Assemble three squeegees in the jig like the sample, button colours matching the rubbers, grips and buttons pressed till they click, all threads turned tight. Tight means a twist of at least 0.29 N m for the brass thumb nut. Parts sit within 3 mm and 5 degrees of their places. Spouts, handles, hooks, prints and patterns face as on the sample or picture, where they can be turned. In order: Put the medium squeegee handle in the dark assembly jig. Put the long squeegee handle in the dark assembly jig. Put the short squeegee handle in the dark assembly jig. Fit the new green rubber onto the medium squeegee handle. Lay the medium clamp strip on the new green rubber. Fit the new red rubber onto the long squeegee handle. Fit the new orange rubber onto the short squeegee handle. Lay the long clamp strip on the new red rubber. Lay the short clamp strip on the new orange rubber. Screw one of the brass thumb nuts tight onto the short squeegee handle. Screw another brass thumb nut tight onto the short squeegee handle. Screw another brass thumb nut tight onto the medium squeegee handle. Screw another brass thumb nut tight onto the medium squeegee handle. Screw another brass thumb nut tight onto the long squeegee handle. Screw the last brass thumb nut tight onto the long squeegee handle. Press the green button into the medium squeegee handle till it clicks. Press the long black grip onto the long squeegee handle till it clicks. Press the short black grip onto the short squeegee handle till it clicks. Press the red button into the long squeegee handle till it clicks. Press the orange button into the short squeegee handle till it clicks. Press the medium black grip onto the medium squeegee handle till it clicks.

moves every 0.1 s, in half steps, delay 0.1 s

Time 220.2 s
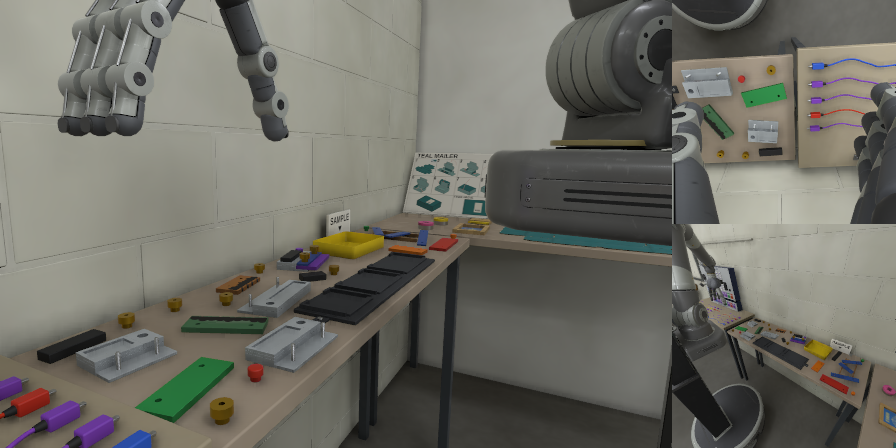C509 R475491351500600500446500416152t500408676i530590678m500590678r470590678e558380385

Re514536504
Re513536502
Re510534501
R500502500e508528502
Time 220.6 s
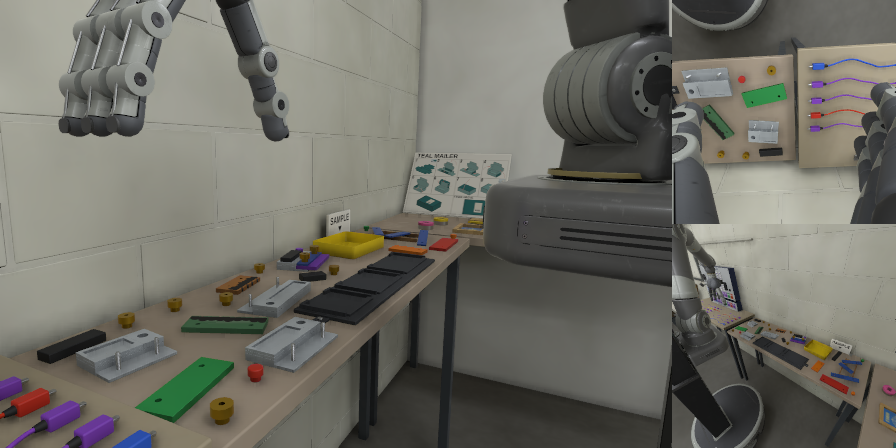C509 R475491351500600500446500416152t500408676i530590678m500590678r470590678e561388386

Re505522501
Re503516501
hold
Re500508500
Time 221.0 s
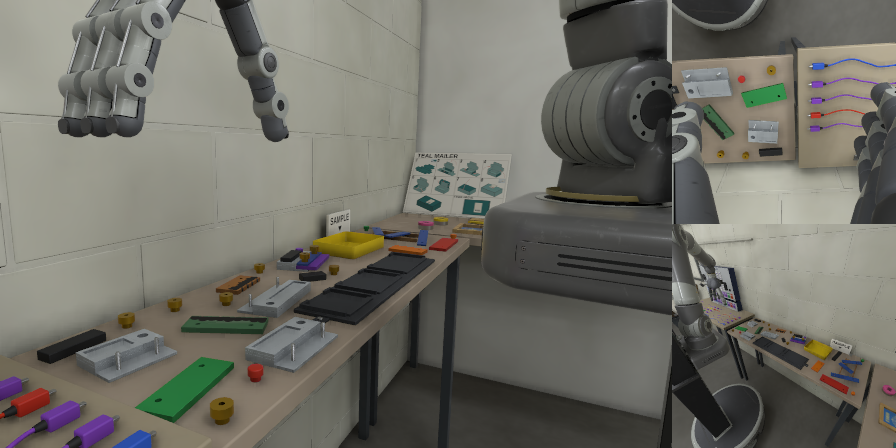C509 R475491350500600500446500416152t500408676i530590678m500590678r470590678e563393386

hold
hold
hold
hold
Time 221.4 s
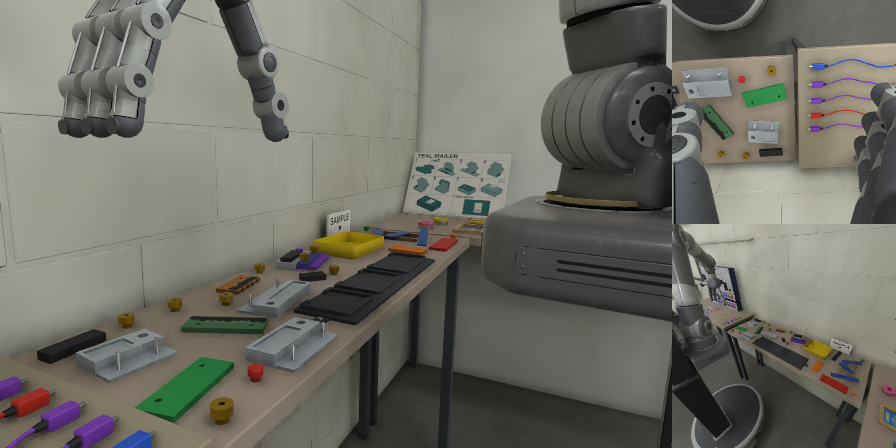C509 R475491351500600500446500416152t500408676i530590678m500590678r470590678e563394386

Ri500502499r500502499
Ri500510495r500510495
Ri500520490r500520490
Ri500523487r500523487
Ri500524484r500524484
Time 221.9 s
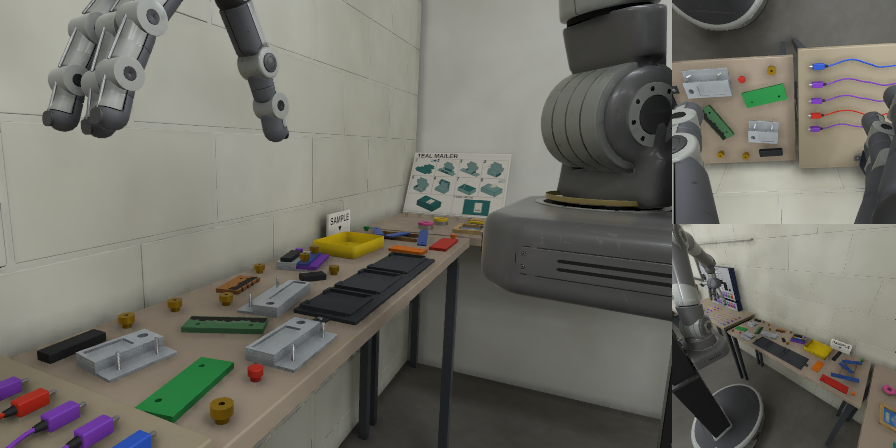C509 R475491350500600500446500416152t500408676i530604672m500590678r470604672e563394386

hold
Ri500510492r500510492
hold
hold
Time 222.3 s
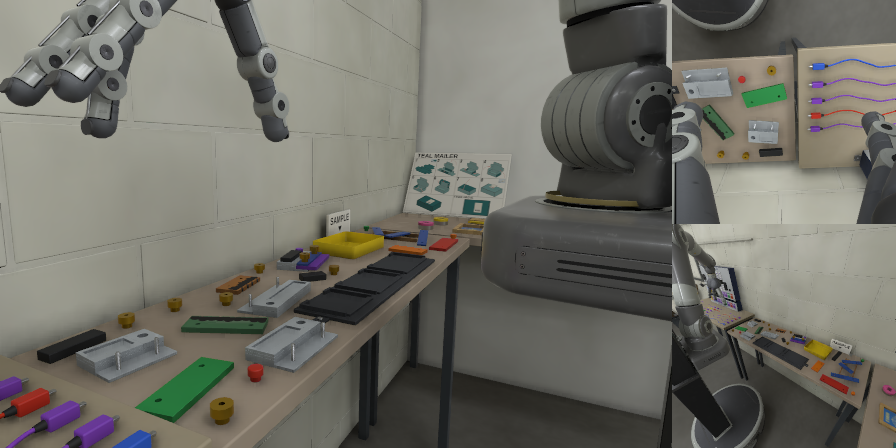C509 R475491351500600500446500416152t500407676i530624658m500590678r470624658e563394386

R501504506500508500500t500508500m500493500
R503512512500518500500t500512500m500488500
R506522522500532500500t500511500m500489500
R506532531500548500500t500505502i500498501m500491503r500498501
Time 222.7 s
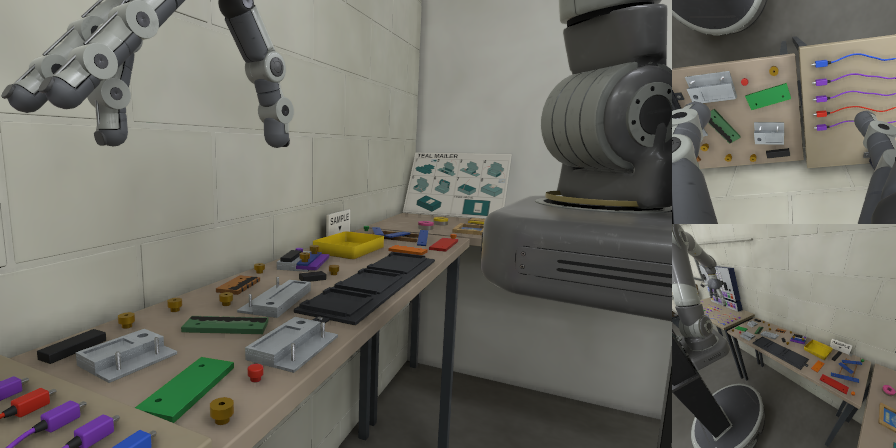C509 R476493352500600500438500422141t500417677i530625657m500580679r470625657e563394386

R508542542500566500500t500499499i500499500m500499499r500499500
R511550551500578500500t500501499m500500499
R513554555500584500500
R513556555501586502500t500507501i500499501m500489502r500499501
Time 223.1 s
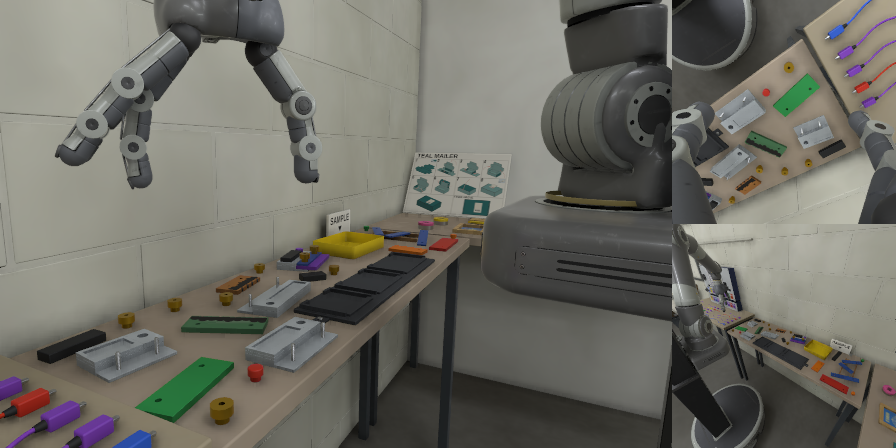C509 R478503362500600500407500464135t500419676i530624657m500577679r470624657e564393387

R511556556501586502500t500519503i500497503m500470503r500497503
R512556558500588500500t500500499i500501500m500502499r500501500
R512556558500588500500
R512558558501586502500t500491498
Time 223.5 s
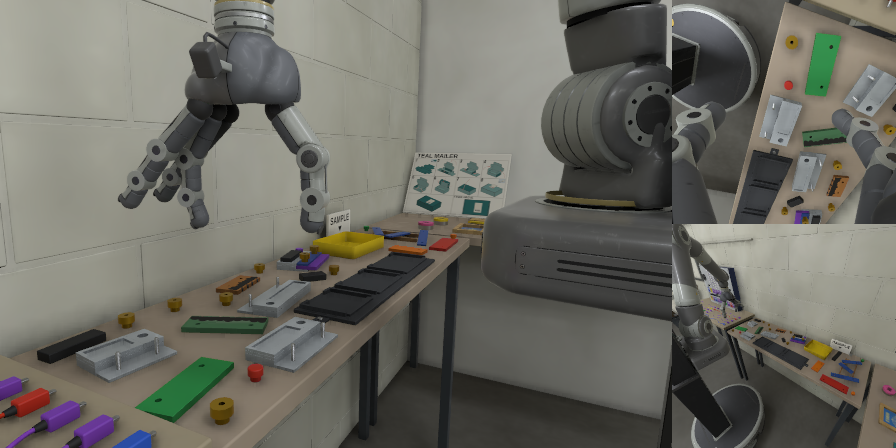C509 R481516375501600500405500531114t500427677i530624657m500565680r470624657e563394389

R513558555501586502500
R513556555500586500500
R511556556500588500500
R511556556503588501500m500501500
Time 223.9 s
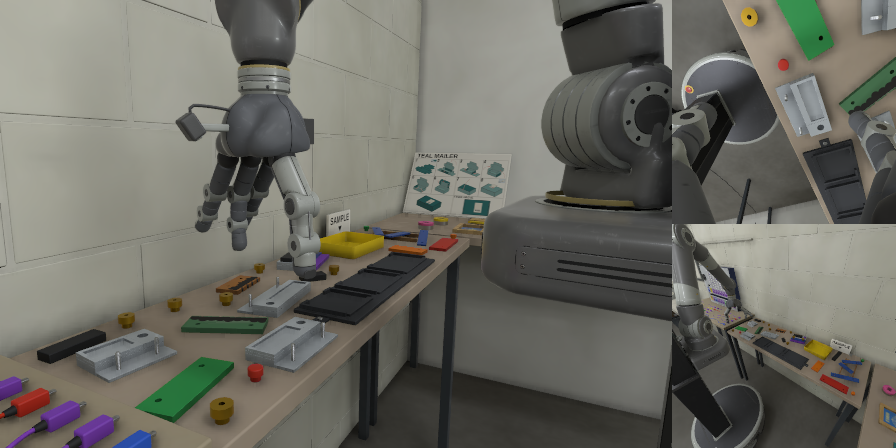C509 R483529387501600500445501583132t500421676i530625657m500576678r470625657e559395390

R511554556503586501500
R513554555501584502500
R511554551501580502500
R511550547503572501500e463516491
